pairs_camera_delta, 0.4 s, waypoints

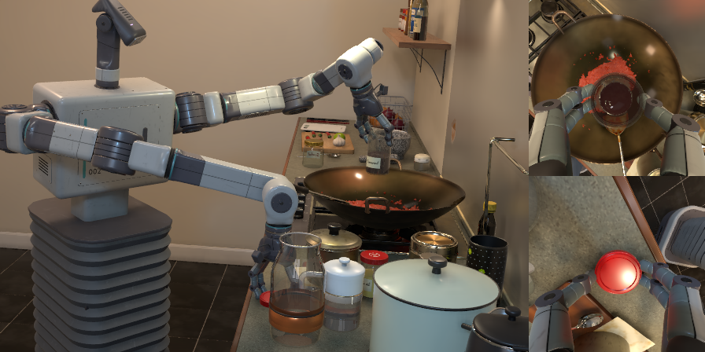R 24 275 1631, -5 96 26, -81 -19 55, 55, tips 0 -35 145, 12 38 146, -12 36 146. L 319 -103 1976, 37 80 48, 56 22 -80, 57, tips 0 37 145, 12 -36 146, -12 -37 147. Camera 701, 4 -96 -26

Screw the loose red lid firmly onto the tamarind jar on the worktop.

R: position x=+0 y=+1 z=+0 rotation rx=-0.1 ry=+0.0 rz=-0.2 grip=-15 thumb thumb_x=+0 thumb_y=+24 thumb_z=-6 index index_x=+0 index_y=-22 index_z=-4 middle middle_x=+0 middle_y=-19 middle_z=-4 | L: position x=+0 y=-1 z=+1 rotation rx=+1.8 ry=+0.2 rz=-0.4 grip=-14 thumb thumb_x=+0 thumb_y=-25 thumb_z=-7 index index_x=+0 index_y=+20 index_z=-4 middle middle_x=+0 middle_y=+21 middle_z=-4
